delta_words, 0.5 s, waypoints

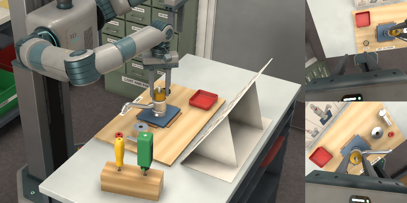R 39 1035 1631, 0 100 0, -99 0 -15, 46. L 104 897 1873, 0 100 0, -50 0 -87, 63. Camera 1150, 1 55 83, 100 -1 0

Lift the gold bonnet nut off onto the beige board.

R up 2 near 2 ccw 74 close 10 L right 0 cw 1
